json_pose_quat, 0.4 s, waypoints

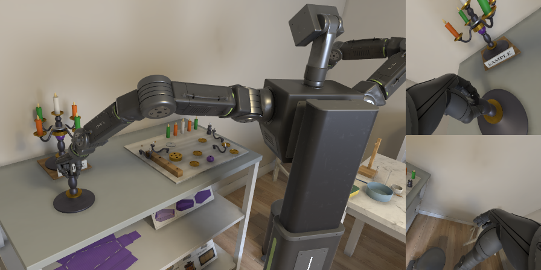R 482 -302 1184, 0 0 -100, 100 0 0, 81, tips 13 -10 103, 18 89 104, 3 90 105, -11 90 102, -24 88 86. L 189 761 927, -1 1 -100, -61 -79 0, 13, tips 17 -26 103, 20 -51 104, 5 -52 104, -9 -36 47, -19 -35 43. Base. Camera -803 594 1543, 87 -25 -42, -24 -97 9
{"right": {"position": [0.482, -0.302, 1.184], "rotation": [0.001, -0.707, -0.707, 0.000], "gripper": 0.081, "thumb": [0.013, -0.010, 0.103], "index": [0.018, 0.089, 0.104], "middle": [0.003, 0.090, 0.105], "ring": [-0.011, 0.090, 0.102], "little": [-0.024, 0.088, 0.086]}, "left": {"position": [0.189, 0.761, 0.927], "rotation": [0.002, -0.947, 0.322, 0.006], "gripper": 0.013, "thumb": [0.017, -0.026, 0.103], "index": [0.020, -0.051, 0.104], "middle": [0.005, -0.052, 0.104], "ring": [-0.009, -0.036, 0.047], "little": [-0.019, -0.035, 0.043]}, "base": [0.000, 0.000, 0.000]}

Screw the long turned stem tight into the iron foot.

{"right": {"position": [0.482, -0.301, 1.184]}, "left": {"position": [0.189, 0.761, 0.923], "rotation": [0.001, -0.921, 0.389, -0.003], "gripper": 0.000, "thumb": [0.009, -0.055, 0.089], "index": [0.019, -0.043, 0.101], "middle": [0.005, -0.040, 0.098], "ring": [-0.008, -0.035, 0.047], "little": [-0.018, -0.035, 0.043]}}
